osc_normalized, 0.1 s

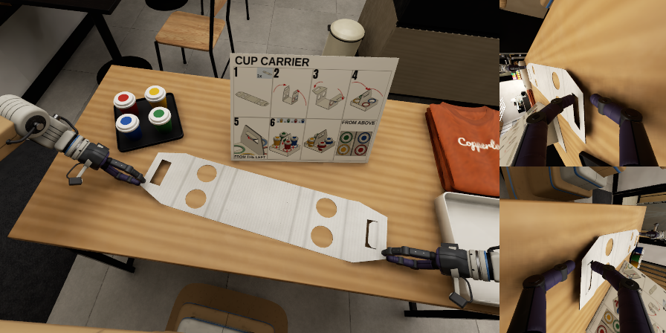R 377 -370 28, 5 77 -64, 4 64 77, 24, tips 0 -20 146, 0 20 147. L 424 316 28, -6 -77 -64, 5 64 -77, 24, tips 0 20 146, 0 -20 147. Base. Camera 179 -38 678, 49 8 -87, 22 -97 3

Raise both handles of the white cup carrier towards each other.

[0.000, 0.013, 0.001, 0.000, 0.000, 0.000, 0.61, 0.000, 0.000, 0.000, 0.000, 0.000, 0.000, -0.004, -0.014, -0.001, 0.000, 0.000, 0.000, 0.62, 0.000, 0.000, 0.000, 0.000, 0.000, 0.000, 0.000, 0.000, 0.000]
